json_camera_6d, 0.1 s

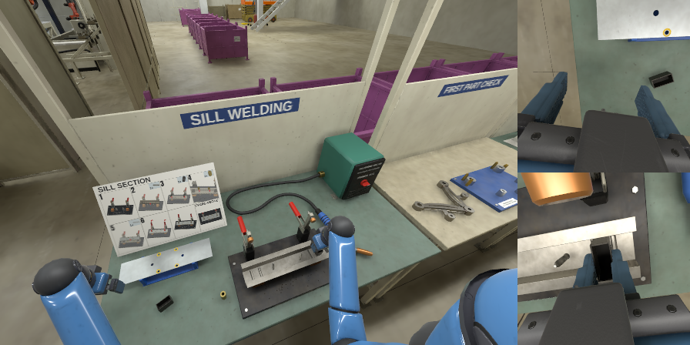R 238 300 815, -8 57 82, 94 -22 25, 23. L -486 363 629, -17 59 79, 98 4 19, 94. Base. Camera 887, 0 -75 -66
{"right": {"position": [0.238, 0.300, 0.815], "rotation": [-0.318, -0.792, 0.521, 0.944, -0.216, 0.248], "gripper": 0.023}, "left": {"position": [-0.486, 0.363, 0.629], "rotation": [-0.081, -0.809, 0.582, 0.981, 0.037, 0.189], "gripper": 0.094}, "base": [0.000, 0.000, 0.000]}

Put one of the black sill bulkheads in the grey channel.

{"right": {"position": [0.239, 0.303, 0.814], "rotation": [-0.317, -0.793, 0.520, 0.945, -0.214, 0.249], "gripper": 0.012}, "left": {"position": [-0.486, 0.363, 0.629], "rotation": [-0.081, -0.809, 0.582, 0.981, 0.037, 0.189], "gripper": 0.094}, "base": [0.000, 0.000, 0.000]}
